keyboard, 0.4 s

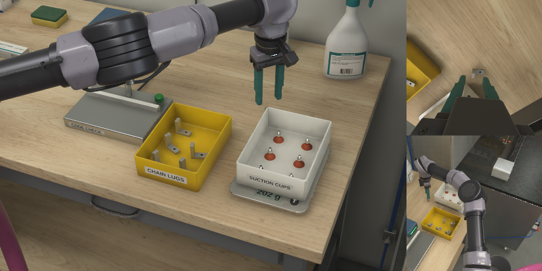R 110 872 1112, 0 100 0, 93 0 37, 38. Camera 946, -3 66 75, 100 5 0

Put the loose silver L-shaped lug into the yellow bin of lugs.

> a2 f40
